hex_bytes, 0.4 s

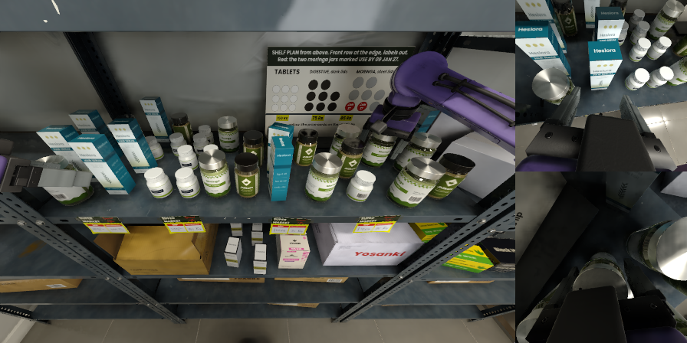R 364 279 444, 16 97 20, 76 1 -65, 81. L -372 218 251, 17 71 68, 96 3 -27, 74. Base. Head 0 40. Camera 1552, 0 64 77, 100 0 0

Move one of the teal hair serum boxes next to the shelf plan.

64D8DC6F19958674AE230A327DB90C96996A68B352800800800800800
